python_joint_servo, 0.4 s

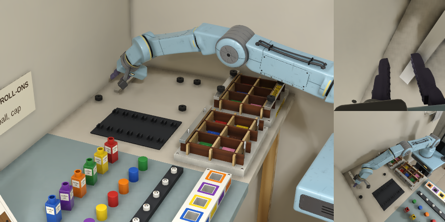R joints -2 74 -10 37 5 30 33, 911 -19 47, 69 -3 -72, -54 -69 -49, 28. Torso joints 455. Camera -123 1366 855, 45 -75 -48, -86 -52 1
arm.servo_j([-0.030, 1.293, -0.171, 0.638, 0.090, 0.524, 0.582])
arm.gripper.move(0.028)
torso.move(0.455)

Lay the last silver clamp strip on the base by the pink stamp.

arm.servo_j([-0.005, 1.274, -0.106, 0.685, 0.075, 0.569, 0.466])
